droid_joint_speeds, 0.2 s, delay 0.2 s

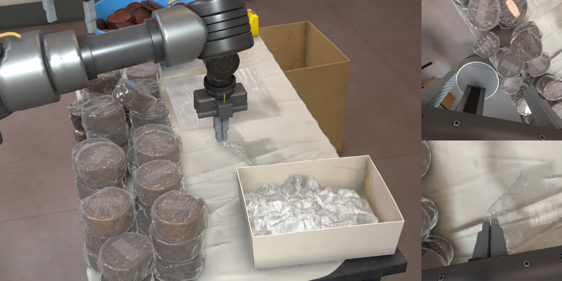R joints 99 45 -120 92 -63 6 -91, 550 -376 827, 4 4 -100, 74 -67 0, 2. L joints 144 -14 -130 94 -29 48 -154, 454 -57 1079, 0 0 -100, 0 -100 0, 110. Torso joints 686. Camera -423 -1016 1617, 68 47 -57, 54 -84 -4

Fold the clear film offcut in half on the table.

[0.05, 0.05, 0.04, 0.10, -0.03, 0.00, 0.06, 1.00, 0.00, 0.00, 0.00, -0.01, 0.00, 0.00, 0.00, 0.00, 0.000]
